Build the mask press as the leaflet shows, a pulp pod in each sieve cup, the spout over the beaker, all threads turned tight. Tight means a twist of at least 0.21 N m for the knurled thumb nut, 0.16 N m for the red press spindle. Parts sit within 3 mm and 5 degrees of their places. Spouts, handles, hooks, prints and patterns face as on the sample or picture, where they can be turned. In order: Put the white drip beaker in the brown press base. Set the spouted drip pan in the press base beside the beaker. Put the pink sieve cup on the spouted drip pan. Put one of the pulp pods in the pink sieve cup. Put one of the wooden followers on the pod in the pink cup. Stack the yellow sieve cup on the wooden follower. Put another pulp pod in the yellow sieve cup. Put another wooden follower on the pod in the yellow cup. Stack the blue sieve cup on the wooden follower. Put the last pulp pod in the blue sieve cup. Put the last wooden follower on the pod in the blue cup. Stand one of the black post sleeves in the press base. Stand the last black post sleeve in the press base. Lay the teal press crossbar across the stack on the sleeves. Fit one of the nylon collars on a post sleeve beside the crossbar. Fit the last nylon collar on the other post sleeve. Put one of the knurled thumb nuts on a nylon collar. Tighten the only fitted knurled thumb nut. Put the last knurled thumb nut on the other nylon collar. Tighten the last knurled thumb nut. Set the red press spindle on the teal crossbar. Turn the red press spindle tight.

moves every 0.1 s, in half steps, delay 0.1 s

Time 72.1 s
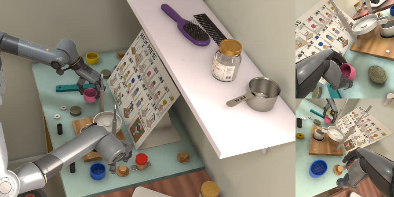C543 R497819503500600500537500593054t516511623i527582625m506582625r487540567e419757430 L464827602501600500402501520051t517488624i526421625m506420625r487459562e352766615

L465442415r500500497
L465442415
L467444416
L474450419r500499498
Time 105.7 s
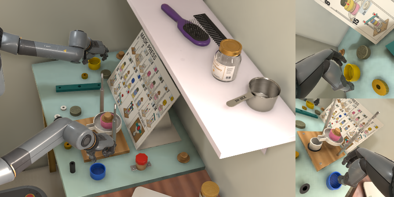C543 R481819510499600500573501569036t517520623i526573625m506573624r487541566e397763436 L464828663482591536412501452069t516496624i527411625m506411625r487460566e366770611

L498492506472500484500
L496494505472498484500
L499492504472498484500
L499492504473500487500e486490520
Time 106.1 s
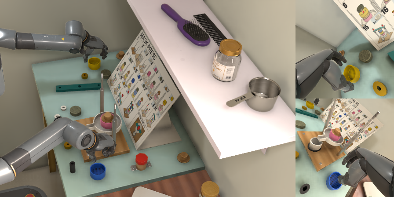C543 R481819510499600500573501569036t517520623i526573625m506573624r487541566e397763436 L464827663492598516412500452069t516496624i527411625m506411625r487460566e363769613

L499492504477500489500e487490521
L499496502484500491500
L500498500491500494500
L500498500
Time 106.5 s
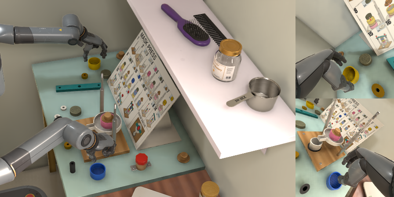C543 R481819510499600500573501569036t517520623i526573625m506573624r487541566e397763436 L464826663499600501412500452069t516496624i527411625m506411625r487460566e361767616

L500498500498500499500
hold
hold
L499486502
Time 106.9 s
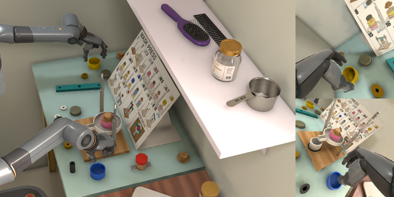C543 R481819510499600500573501569036t517520623i526573625m506573624r487541566e397763436 L464825663500600500412500452069t516496624i527411625m506411625r487460566e360767617

L499478502503500499500
L497496501
L498520499
L500520500
